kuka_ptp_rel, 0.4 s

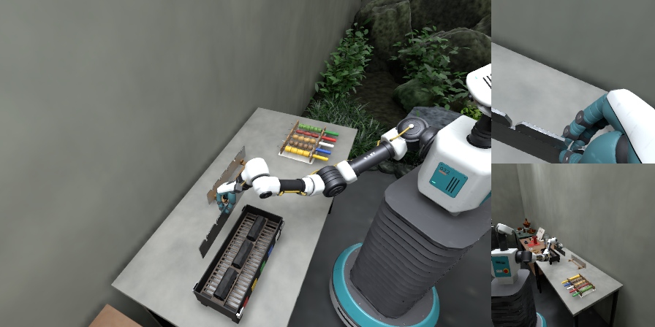R joints 60 16 61 -7 -80 54, 696 -427 175, 29 18 -94, 52 -86 -1, 0, tips 15 39 124, 24 52 125, 6 52 125, -9 41 58, -19 37 57. Torso joints 293. Base. Camera 925 181 1030, -35 -63 -69, -84 53 -6

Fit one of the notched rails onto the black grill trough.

PTP_REL {A1 11.20, A2 -7.93, A3 -20.39, A4 -8.83, A5 8.33, A6 5.76}
